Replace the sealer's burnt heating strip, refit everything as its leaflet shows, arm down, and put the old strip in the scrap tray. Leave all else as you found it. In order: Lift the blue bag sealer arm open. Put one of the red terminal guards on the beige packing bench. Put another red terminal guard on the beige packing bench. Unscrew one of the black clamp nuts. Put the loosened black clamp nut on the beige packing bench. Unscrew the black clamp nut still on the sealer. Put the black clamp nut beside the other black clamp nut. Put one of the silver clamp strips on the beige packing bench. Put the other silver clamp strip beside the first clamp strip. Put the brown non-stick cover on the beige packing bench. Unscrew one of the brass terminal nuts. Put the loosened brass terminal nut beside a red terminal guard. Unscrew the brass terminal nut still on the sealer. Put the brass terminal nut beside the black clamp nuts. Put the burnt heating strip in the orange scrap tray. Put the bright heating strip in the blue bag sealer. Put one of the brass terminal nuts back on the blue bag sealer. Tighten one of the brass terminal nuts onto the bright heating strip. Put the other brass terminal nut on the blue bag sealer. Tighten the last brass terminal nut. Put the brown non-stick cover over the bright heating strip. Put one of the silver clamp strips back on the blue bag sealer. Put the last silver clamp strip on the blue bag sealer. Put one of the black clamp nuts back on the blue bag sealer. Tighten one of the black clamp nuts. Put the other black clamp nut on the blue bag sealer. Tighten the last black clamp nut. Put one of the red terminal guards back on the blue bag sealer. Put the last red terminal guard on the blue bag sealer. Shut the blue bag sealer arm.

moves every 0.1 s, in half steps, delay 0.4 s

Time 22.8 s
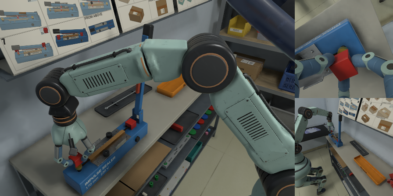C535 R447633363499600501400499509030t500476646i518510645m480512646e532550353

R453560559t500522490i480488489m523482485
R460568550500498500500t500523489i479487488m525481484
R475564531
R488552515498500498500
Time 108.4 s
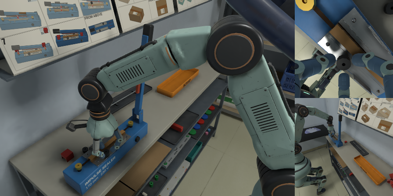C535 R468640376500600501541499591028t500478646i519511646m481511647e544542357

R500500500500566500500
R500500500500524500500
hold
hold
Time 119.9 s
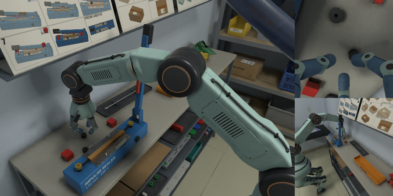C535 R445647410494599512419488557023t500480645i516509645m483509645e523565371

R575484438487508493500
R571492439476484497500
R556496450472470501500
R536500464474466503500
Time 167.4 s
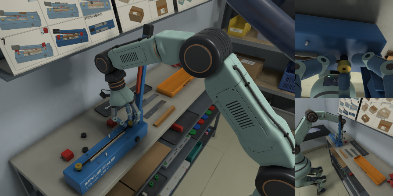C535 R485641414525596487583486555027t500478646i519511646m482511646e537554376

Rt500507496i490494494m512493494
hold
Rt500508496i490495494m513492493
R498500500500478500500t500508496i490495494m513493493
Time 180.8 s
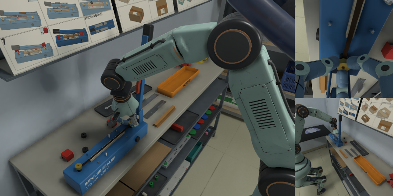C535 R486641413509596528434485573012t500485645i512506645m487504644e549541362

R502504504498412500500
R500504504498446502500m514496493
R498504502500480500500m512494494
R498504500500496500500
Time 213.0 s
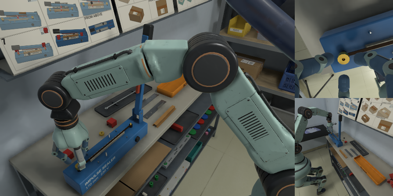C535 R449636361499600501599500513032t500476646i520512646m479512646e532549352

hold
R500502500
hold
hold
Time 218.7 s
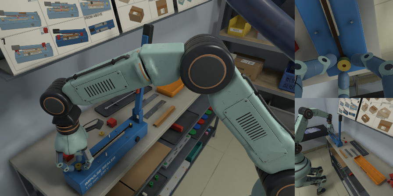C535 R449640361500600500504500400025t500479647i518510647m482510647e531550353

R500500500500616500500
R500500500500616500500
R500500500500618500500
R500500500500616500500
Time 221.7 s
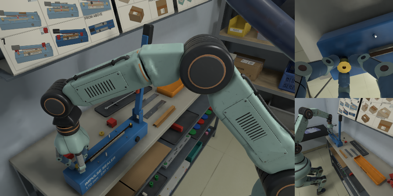C535 R449641361499600500599501512017t500484648i514508648m485509648e531550353

R500498500500384500500t500514493i483489489m518491489
R500498502500382500500t500516492i481488488m520490488
R500498502500382500500t500516491i480487486m521490486
R500498502500384500500i481488487
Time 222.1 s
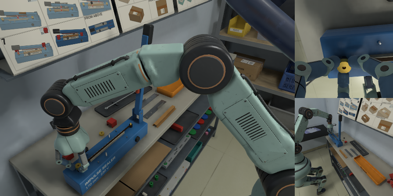C535 R449641361499600500590501543015t500485646i513508647m486507646e531551353

R500498502500384500500
R500498502500384500500i481488487m521491487
R500498502500384500500
R498498502500384500500
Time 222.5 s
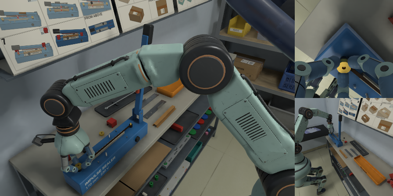C535 R449641361499600500525500597014t500485646i513508646m486507646e531551353

R498498502500384500500
R498498502500382500500
R498498500500384500500
R498498500500384500500
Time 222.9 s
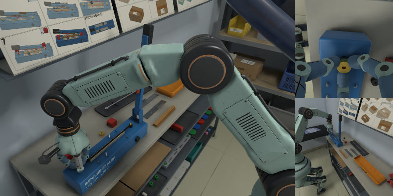C535 R449641361499600500442499581014t500485646i513507646m486507646e531550353

R500498500500384500500
R500498502500384500500
R498498500500384500500
R498498500500384500500
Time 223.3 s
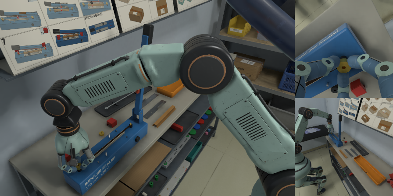C535 R449641361499600500400499507014t500485646i513507646m486507646e531551353

R498498500500384500500i480488486m520492488
R500498500500384500500
R500498500500384500500
R500498500500384500500
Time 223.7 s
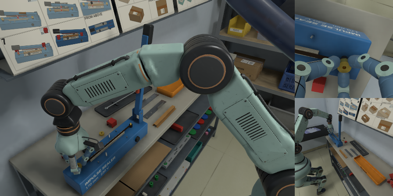C535 R449641361499600500431500428014t500485646i514507646m487507646e531551353

R500498500500386500500
R500498500500422500500
R500498500500468500500
Rt500514493i480489488m518491490
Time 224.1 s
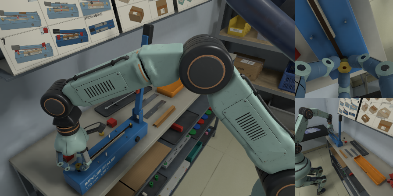C535 R449641361499600500511500401014t500486646i514507646m487508646e531551353

Rt500511495i485491491m514494493
hold
hold
Rt500507497i490494495m509496496
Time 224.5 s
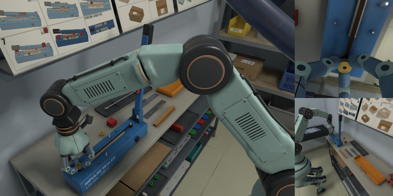C535 R449641361500600500563500423014t500486646i514507646m487508646e530551353

Rt500501499i498499499m502499499
Rt500498500i501501500m498501500
Rt500496500i503502500m497502500
hold
Rm498501500
Rt500498500
Ri501501500m499500500
R500498500500518500500t500498500m499500500
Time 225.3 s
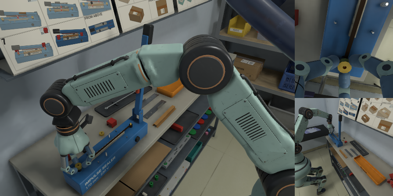C535 R449641361500600500563500422019t500483646i516509647m485510646e531551353

R500496500500562500500
R500494500500600500500m499500500
R500496500500616500500
R500498500500616500500
R500500500500616500500
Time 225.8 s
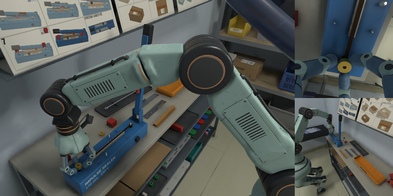C535 R449641361500600500559500419024t500480646i518510646m483511646e531551353

R500500500500616500500
R500500500500616500500
R500500500500616500500
R500500500500618500500
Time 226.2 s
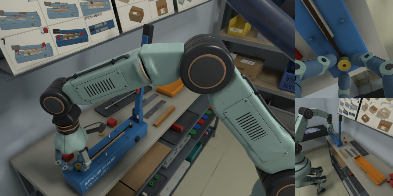C535 R449640361499600500482500402026t500479646i518510647m482511647e531550353

R500500500500618500500
R500500500500616500500
R500500500500614500500
R500500500500616500500
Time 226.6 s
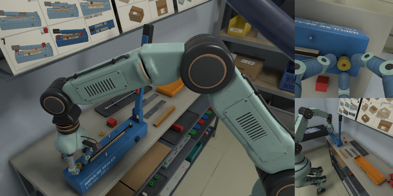C535 R449640361499600500413499451026t500479646i518510647m482511647e531550353

R500500500500616500500
R500500500500616500500
R500500500500616500500
R500500500500616500500
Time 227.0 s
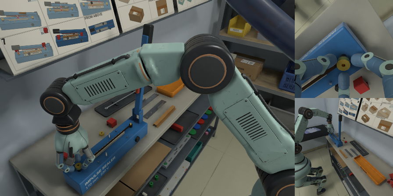C535 R449640361499600500407499536026t500479646i518510647m482511647e531550353

R500500500500616500500
R500500500500616500500
R500500500502616500500
R500500500502616500500
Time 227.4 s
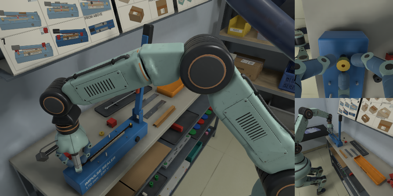C535 R449640361500600500468500595026t500479646i518510647m482511647e531550353

R500502500500616502500
R500504500500616502500
R500506500500598500500
R500504500500552498500
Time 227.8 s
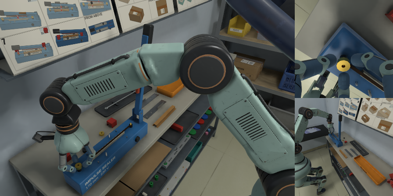C535 R449640361500600500553500585026t500479646i518510647m482511647e531550353

hold
hold
Rt500503500i497498500m503498500
Rt500504500i496498500m504497500
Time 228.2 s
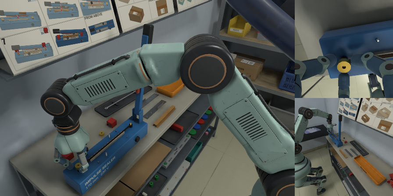C535 R449641361499600500598501519026t500479646i518510647m482511647e531550353

Rt500504500i496498500
Rt500504500i496498500m504497500
Rt500504501i496498500m500500499
Rt500503499i494497497m506497497
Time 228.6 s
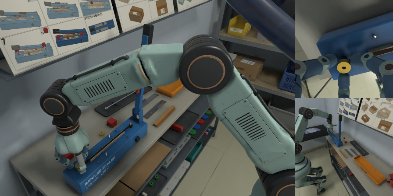C535 R449641361500600500599500512023t500480646i517510647m483510647e531551353

Rt500508496i488493493m513493493
Rt500510493i485491490m517490490
R500500500500498502500t500510494m516490491
R500500500500462502500i486492492
R500498500500414500500t500511495i485491491m516490491
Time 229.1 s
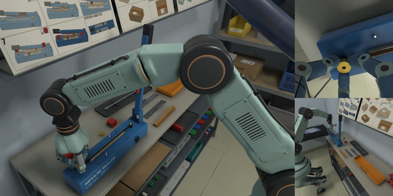C535 R449641361500600500599500513017t500485647i514508647m485509647e531551353

R500498498500390498500t500510495i486491492
R500498498500386500500t500512494i484490490m518491490
R500498500500384500500t500514492i482488488m520490488
R500498500500384500500t500515492i481488487m520489487
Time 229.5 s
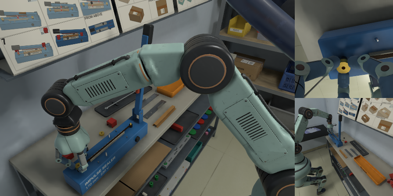C535 R449641362499600500594501533015t500485645i513508646m486507646e531550353

R500498500500384500500m520489488
R500498500498384500500
R500498500498384500500
R500498500500384500500
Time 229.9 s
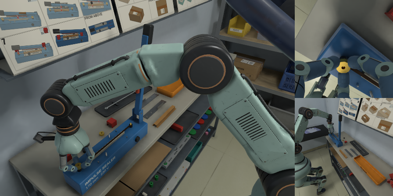C535 R449641361499600501536500593014t500485645i512508646m486508646e531551353

R500498500500384500500
R500498500500386500500i482488488
R500498502500384500500
R500498502500382500500
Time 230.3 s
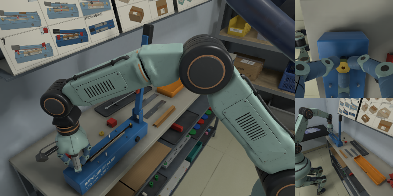C535 R449641361499600500451500587014t500485645i512508646m486507646e531551353

R500498502500382500500
R500498502500384500500
R500498502500384500500
R500498502500384500500
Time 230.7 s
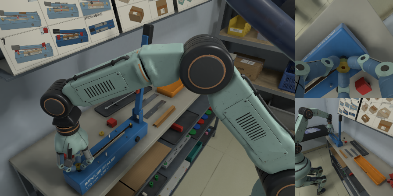C535 R449641361499600500402499518014t500485646i512507646m487507646e531551353

R500498502500382500500
R500498502500384500500
R500498502500384500500i482487488m518488489
R498498502500384500500
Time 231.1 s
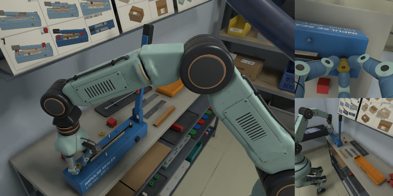C535 R449641361499600500423499436014t500485646i513507646m487508646e531550353

R498498502500384500500
R498498502500386500500
R498500502500422500500
hold
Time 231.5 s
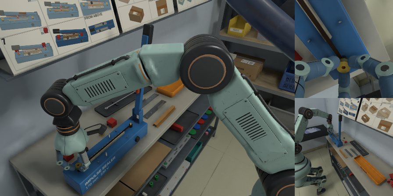C535 R449641361500600500501500400014t500485645i513507646m487508646e531550353

R498498500502494502500
hold
R498500502500502500500
Rm518487488
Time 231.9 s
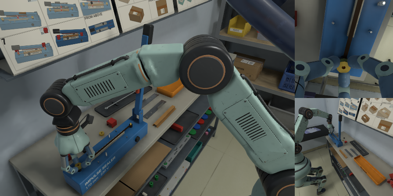C535 R449641361500600500563500422014t500485645i513507646m487508646e531551353

Rt500513493i484489490m515489490
Rt500506497i493495496m507495496
Rt500499500i501500500m499500500
Rt500497500i502501500m498501500
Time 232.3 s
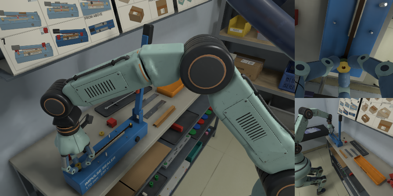C535 R449641361500600500563500423014t500485645i513507646m487508646e531550353

Rt500496500i502501500m498501500
R500500500
Rt500499500m499500500
hold
R500500500500502500500t500501500
R500498500500540500500
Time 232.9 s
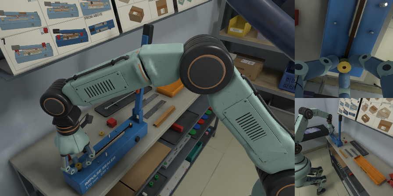C535 R449641361500600500563501422020t500482646i516509646m485510646e531551353

R500494500500586500500
R500494500500608500500t500499501i501501500m499501500
R500498500500616500500t500498501i502501500m498501500
R500500500500616500500
R500500500500616500500
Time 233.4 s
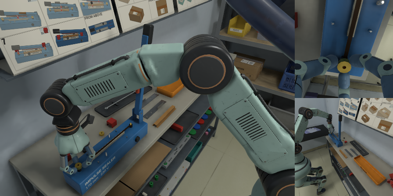C535 R449641361500600500553501415021t500482646i516509646m484510647e531550353

R500500500500616500500t500499500i501501500
R500500500500616500500
R500500500500618500500
R500500500500618500500
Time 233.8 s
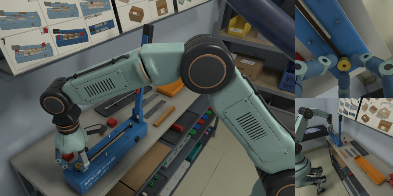C535 R449640361500600500472500404024t500480646i517510646m482510646e531550353

R500500500500616500500
R498500500500616500500
R498500500500616500500
R500500500500616500500
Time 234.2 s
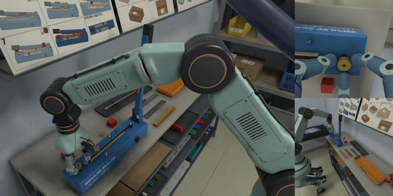C535 R449640361499600500408499461026t500479646i518510646m482511647e531550353

R502500500500616500500
R500500500500616500500
R500500500500616500500
R500500500500616500500
